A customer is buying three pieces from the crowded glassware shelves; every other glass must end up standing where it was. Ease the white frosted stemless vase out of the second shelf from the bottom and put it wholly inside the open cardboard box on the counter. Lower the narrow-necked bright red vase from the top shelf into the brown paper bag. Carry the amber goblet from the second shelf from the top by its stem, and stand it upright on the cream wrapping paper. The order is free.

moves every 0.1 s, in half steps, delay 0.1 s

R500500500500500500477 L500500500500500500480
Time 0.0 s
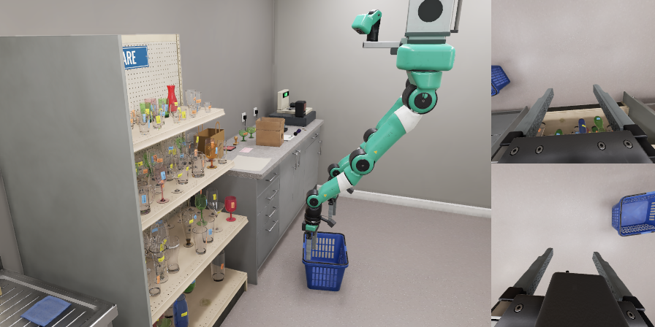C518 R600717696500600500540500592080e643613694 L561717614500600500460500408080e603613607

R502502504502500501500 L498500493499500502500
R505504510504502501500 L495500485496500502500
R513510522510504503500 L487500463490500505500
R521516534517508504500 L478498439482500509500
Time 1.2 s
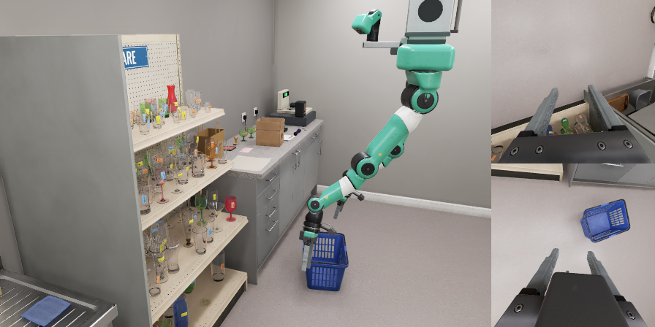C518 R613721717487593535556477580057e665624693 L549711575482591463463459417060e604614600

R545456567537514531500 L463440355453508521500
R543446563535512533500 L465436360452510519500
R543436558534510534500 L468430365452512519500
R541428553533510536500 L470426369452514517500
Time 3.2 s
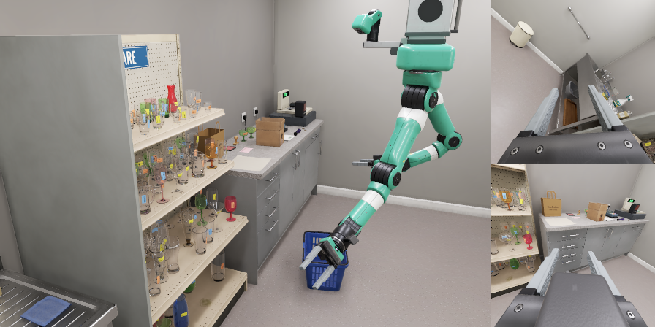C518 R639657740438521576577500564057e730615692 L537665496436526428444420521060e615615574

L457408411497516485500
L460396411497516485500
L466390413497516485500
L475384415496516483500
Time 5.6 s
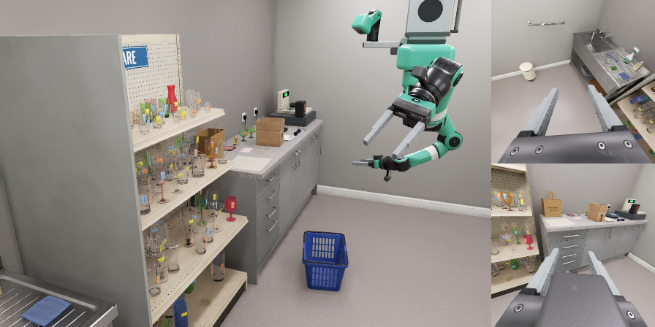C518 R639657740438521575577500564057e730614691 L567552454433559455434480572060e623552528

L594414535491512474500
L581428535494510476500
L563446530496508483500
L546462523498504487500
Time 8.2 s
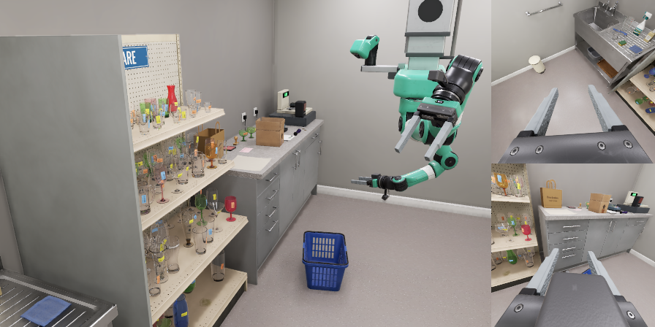C518 R639683740438521575577500564057e729639692 L586561462442569456437496578060e632562527

R500554500e499556502 L500556500e500556500
R500554500e500556500 L500556500e500556500
R500558500e499556502 L500558500e500560500
R500556500e500556500 L500556500e500556500
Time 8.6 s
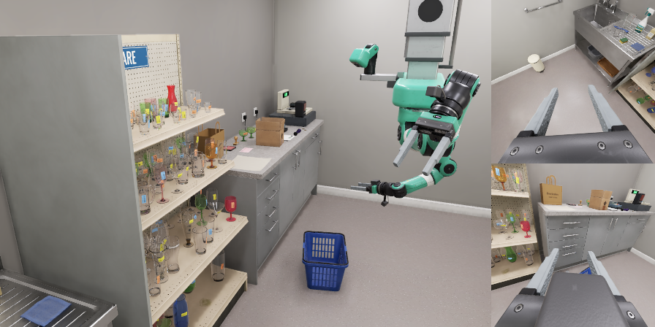C518 R639692740438520575577500564057e729647692 L586570462442569456437496578060e632571527

R500554500e500556500 L500554500e500554500
R500556500e500556500 L500556500e500556500
R500554500e500556500 L500554500e500554500
R500556500e500556500 L500556500e500556500
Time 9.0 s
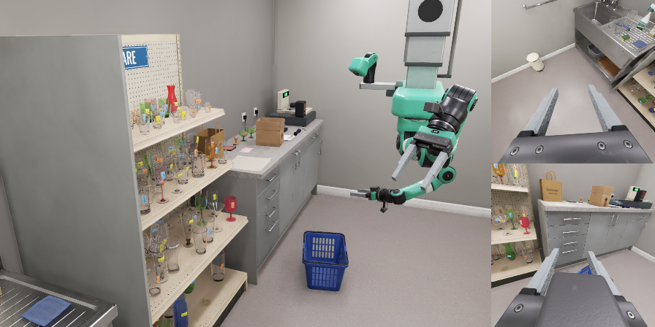C518 R639701740438521575577500564057e729656692 L586579462442569456437496578060e632580527

R500554500e500556500 L500556500e500556500
R500556500e500556500 L500554500e500556500
R502554501e500556500 L500554500e500554500
R500554500e500556500 L500554500e500554500
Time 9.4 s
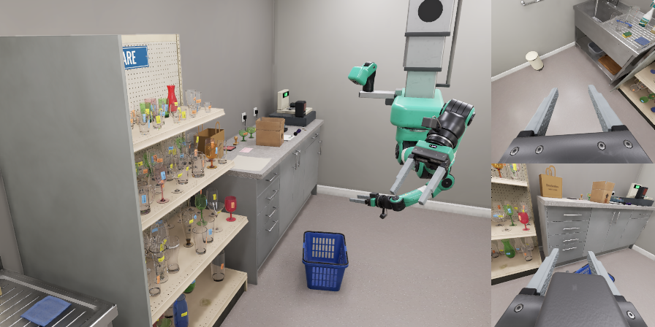C518 R639710740438521575577500564057e729665692 L586588462442569456437496578060e632589527

R500556500e500556500 L500556500e500556500
R500556500e499556502 L500556500e500556500
R500556500e499556502 L500556500e500556500
R500552500e500556500 L500552500e500554500
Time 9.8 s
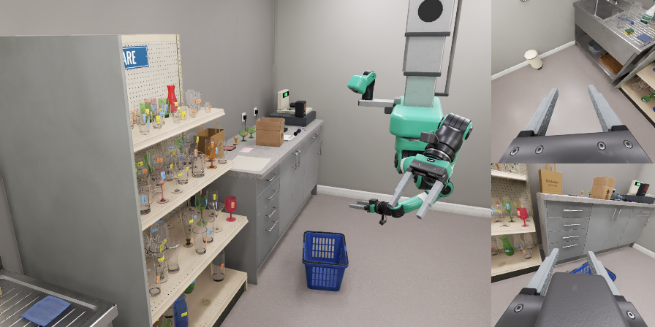C518 R639718740438521575577500564057e729674692 L586597462442569456437496578060e632597527

R500548500e503554500 L500548500e502546501
R500538500e506548500 L500538500e500536503
R500528500e504536501 L500528500
hold
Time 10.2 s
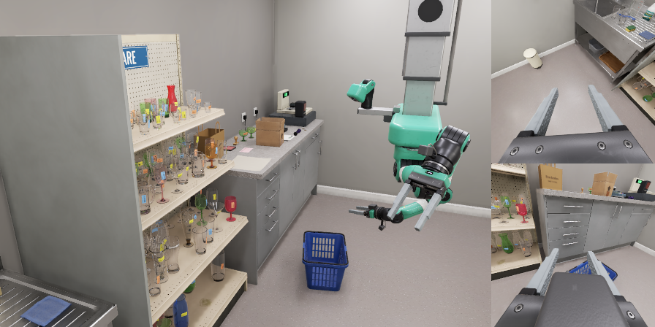C518 R639726740438521575577500564057e730682692 L586604462442569456437496578060e632605527

hold
hold
hold
B501501500
B504503501
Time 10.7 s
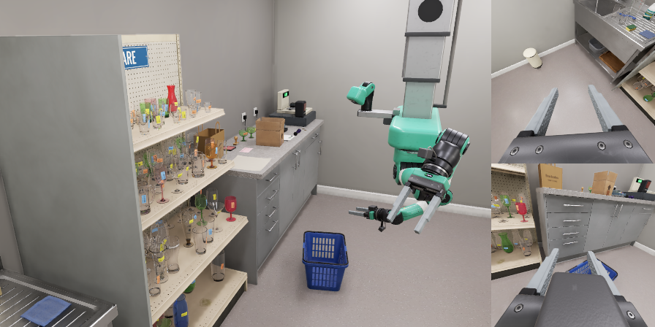C518 R639727740438521575577500564057e730685692 L586605462442569456437496578060e632607527

R500502500 B510506502
B516510503
B522514504
B527518505
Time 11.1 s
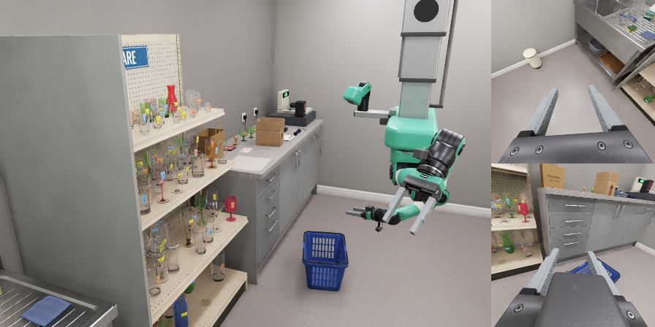C518 R633727739437521575577500564057e726685692 L582605461442569456437496578060e628607527

B532522506
B537525507
B541528508
B546531509
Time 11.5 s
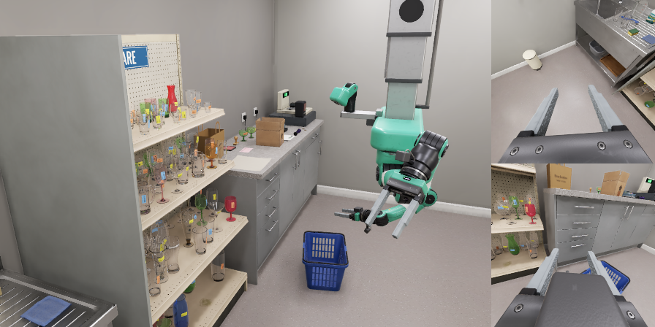C518 R616727735436521574575500566057e710685690 L569605456443569455436496576060e615607523

B550534510
B553536511
B556538511
B559540511
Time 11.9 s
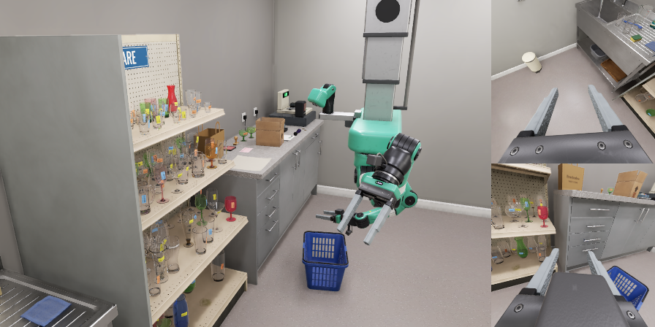C518 R588727729434521572574500568057e686685686 L551605449444569453433496574060e595607517

B561542512
B563543512
R500500500 B564543512
B565543512
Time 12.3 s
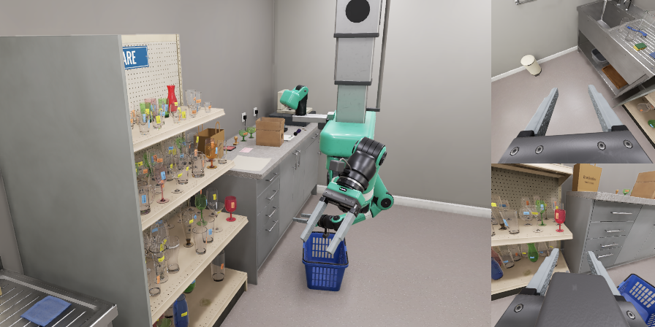C518 R556727720431521570571500570057e655685681 L527605439446569452431496572060e570607509

B564544513
B564544513
B563543513
B562542512
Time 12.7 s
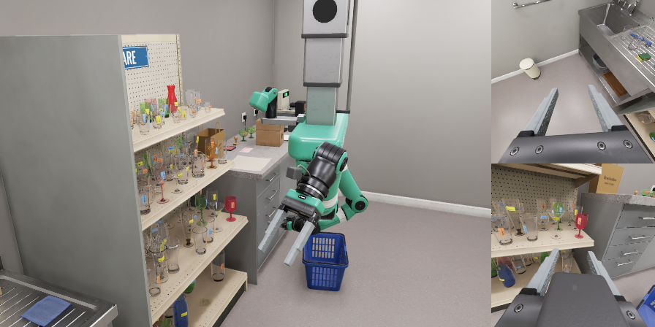C518 R522727710429521567569500573057e623685675 L504605428447569450428496570060e544607500

B560541511
B558539511
B555537511
B552535510
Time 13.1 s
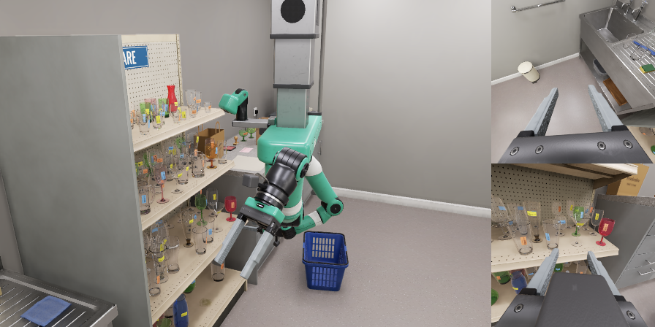C518 R491727700427521565566500575057e592685667 L482605418449569448426496567060e520607490

B548532509
B544530509
B539527508
B535523507
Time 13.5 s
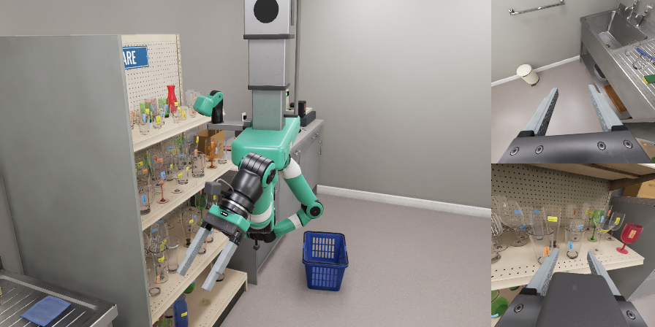C518 R467727691425521563564500577057e568685661 L465605409451569447424496565060e500607482

B530519505
B524516505
B518513504
B513509503
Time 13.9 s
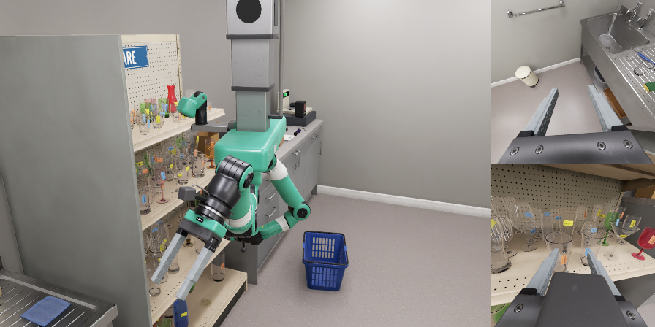C518 R452727686424521562563500578057e553685657 L455605403451569446423496564060e488607476

B508505501
hold
hold
hold
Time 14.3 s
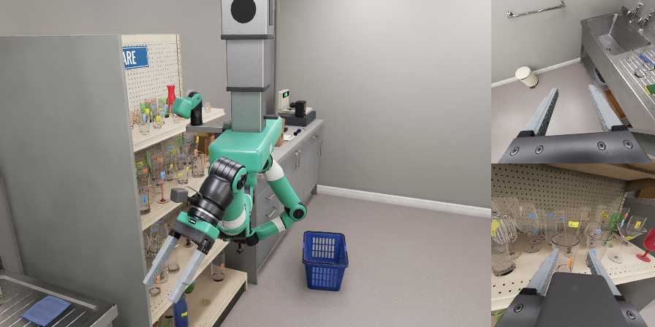C518 R449727684424521562563500578057e548685655 L453605402452569446423496564060e484607475

hold
hold
R494496498500500500496
R485488495
R471476491498498499500
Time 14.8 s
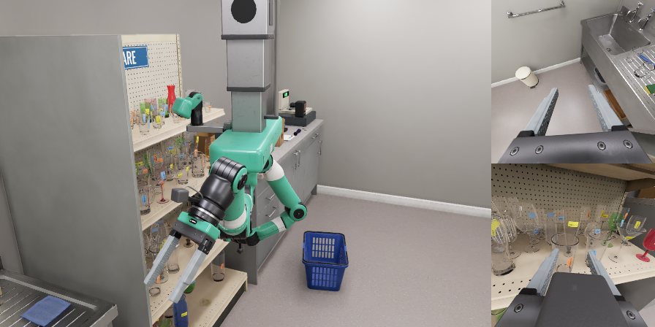C518 R449727684424521562563500578057e548685655 L453605402452569446423496564060e485607475

R458466488
R439454485498496499500
R422446483498496499500
R407444486497496497500
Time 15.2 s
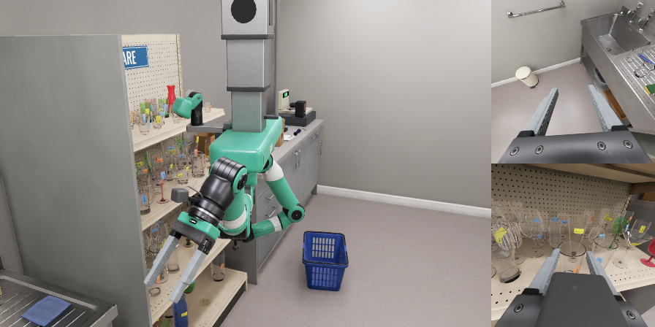C518 R442722682423522560562500579053e546686655 L453605402452569446423496564060e485607475

R397446491497496497500
R391452499495494496500
R390460506497494495500
R393468514497494495500
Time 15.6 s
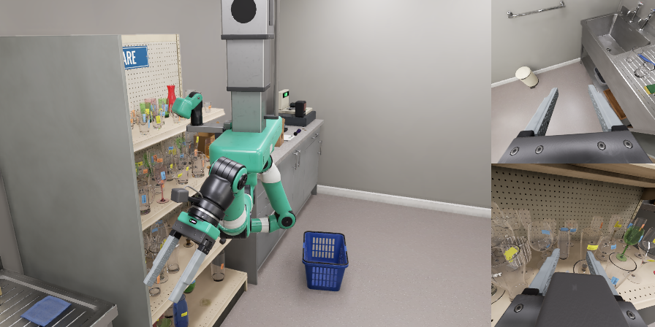C518 R426713681423524558560500580053e536692650 L453605402452569446423496564060e485607475

R401474523497494495500
R412482533495494493500
R422488542494494492500
R431496547495494490500
